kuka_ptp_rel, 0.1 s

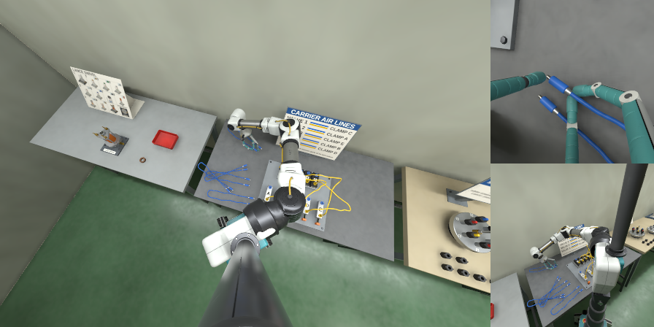R joints 73 41 -101 80 91 -94 19, 489 -342 17, -46 -17 -87, 81 32 -49, 28, tips 0 -47 199, 6 4 200, -6 3 200. Torso joints 498. Base. Head -28 69. Camera 27 -36 1137, 32 -16 -93, -46 -89 0

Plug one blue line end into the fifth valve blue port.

PTP_REL {A1 -0.53, A2 -3.21, A3 -0.52, A4 -5.42, A5 0.67, A6 -2.73, A7 -2.06}
GRIP(27.0)
